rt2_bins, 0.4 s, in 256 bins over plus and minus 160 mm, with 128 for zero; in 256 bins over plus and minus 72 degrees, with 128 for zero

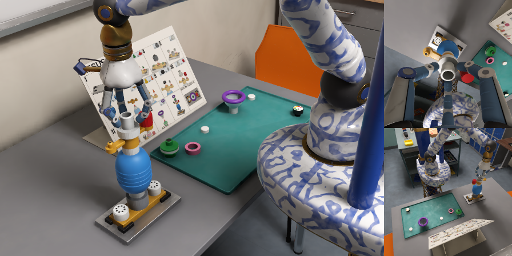R 428 327 299, 1 0 -100, 1 -100 0, 41, tips 0 -29 146, 25 14 147, -25 14 147. Base. Camera -248 896 833, 54 -64 -55, -78 -63 -3

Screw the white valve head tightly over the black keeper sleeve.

0 128 128 128 128 128 211 182 128 128 128 128 128 128 128 128 128 128 128 128
